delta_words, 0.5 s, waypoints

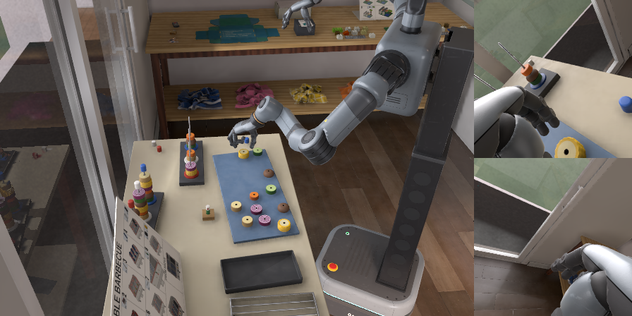R 254 728 1924, 0 100 0, -89 0 46, 96, tips 17 -13 122, 29 106 123, 6 107 125, -18 107 121. L 17 1052 1507, 0 100 0, 96 0 -27, 48, tips 17 -15 123, 26 -79 125, 6 -79 124, -13 -41 66. Base. Camera 1121, -1 60 80, 100 1 0

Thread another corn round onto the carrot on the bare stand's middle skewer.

R right 0 L down 36 near 1 close 6t500495500i500504500m500504500r500500500 B500500500
